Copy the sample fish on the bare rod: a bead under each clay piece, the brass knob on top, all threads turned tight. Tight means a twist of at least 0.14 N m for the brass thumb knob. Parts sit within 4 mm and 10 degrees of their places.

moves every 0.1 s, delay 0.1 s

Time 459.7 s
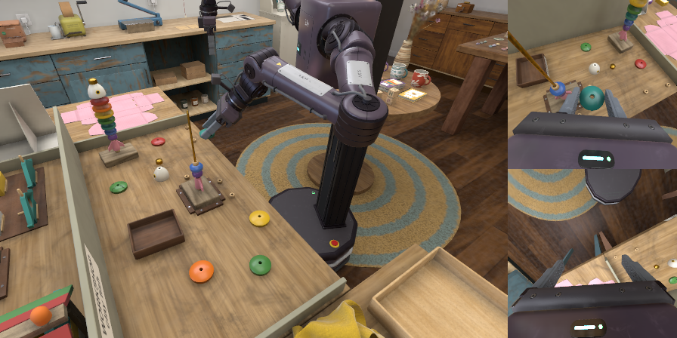C538 R458585554500600501513501401110e513508610 L464611436429571496494500600047e560571384

L496448489500512500500
L496449488500512500500
L496449488500511500500
L494460481500509500500
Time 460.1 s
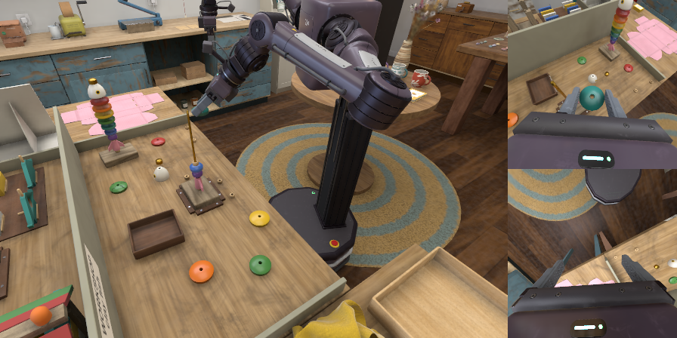C538 R458585554500600501513501401110e513508610 L462589429430570508512500599047e566560382

L492475472500508500500
L492490470500505500500
L494501474
L497505485
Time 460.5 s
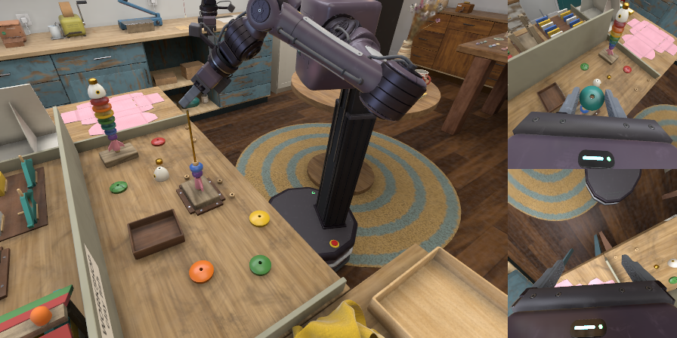C538 R458585554500600501513501401110e513508610 L459579417431571515522500598047e571555381

hold
L501500501
L501500502
hold
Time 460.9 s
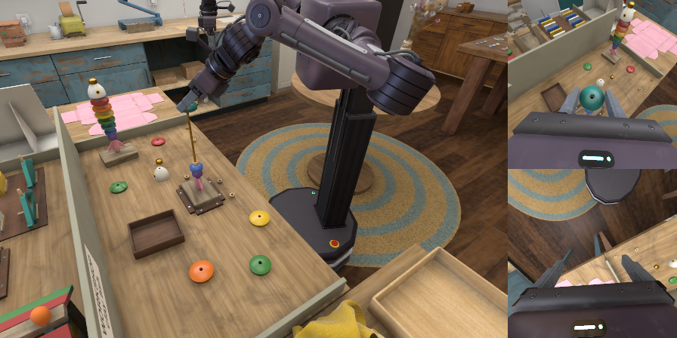C538 R458585554500600501513501401110e513508610 L458580414431571515521500598047e574552382

hold
hold
L500499503
hold
hold
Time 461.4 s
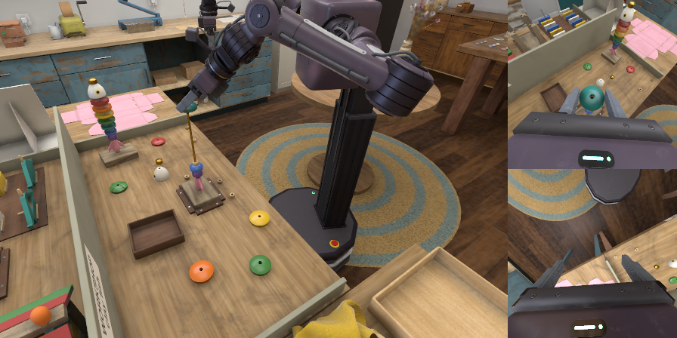C538 R458585554500600501513501401110e513508610 L458580414431571515521500598047e573553381

L500501503
L500504503
L500508503
L501512503
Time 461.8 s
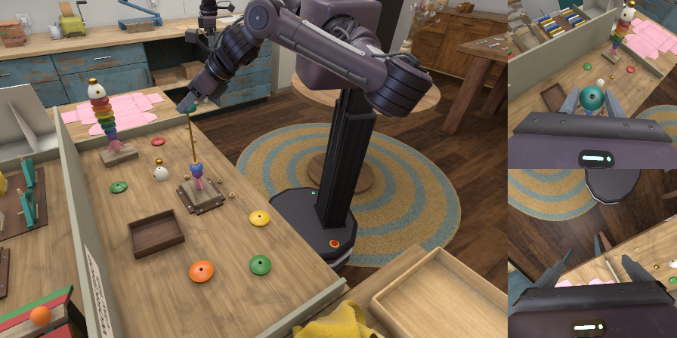C538 R458585554500600501513501401110e513508610 L458582414431571515521500598047e573553381

L502521502
L501530501
L501541502
L501547502
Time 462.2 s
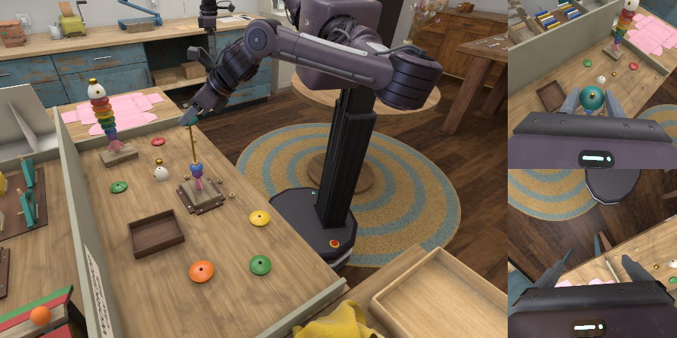C538 R458585554500600501513501401110e513508610 L458593414431571515521500598047e576550382

L501550502
L501549501
L502542502
L502533502
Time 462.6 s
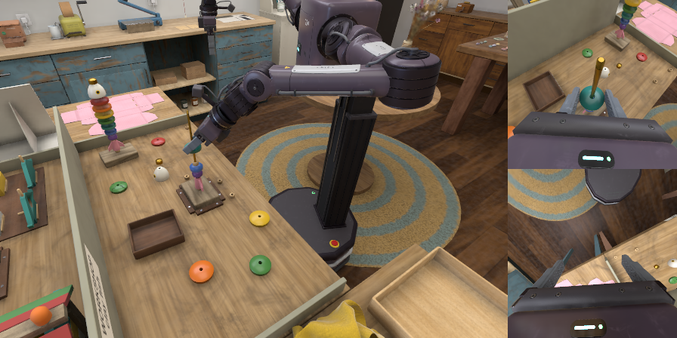C538 R458585554500600501513501401110e513508610 L458614414431571515521500598047e577549382

L502523502
L501515502500500500512
L501507502
hold
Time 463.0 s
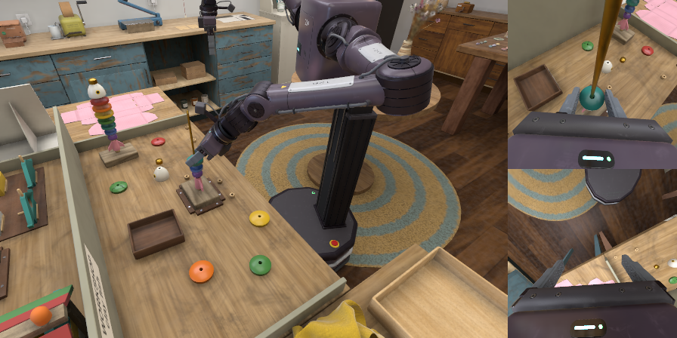C538 R458585554500600501513501401110e513508610 L458623414431571515521500598048e575552382

hold
hold
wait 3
L501499500
hold
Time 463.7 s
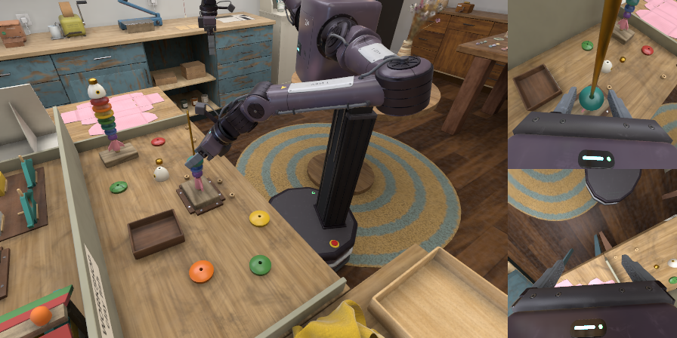C538 R458585554500600501513501401110e513508610 L458623415431571515521500598059e575552382

hold
hold
L509491499
L518480498
L526469498e522465507
